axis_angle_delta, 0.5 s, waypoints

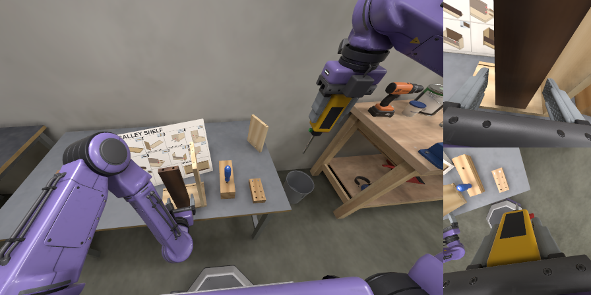R 432 -292 520, 1 0 -100, -12 -99 0, 46. L 422 143 121, 90 12 -42, 13 -99 -1, 85. Base. Camera 129 -7 760, 67 -5 -74, -8 -100 0

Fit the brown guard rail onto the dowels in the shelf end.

right position: 0.0 0.0 0.1; gripper: 3.6
left position: -2.4 -0.3 1.0
base: 0.0 0.0 0.0
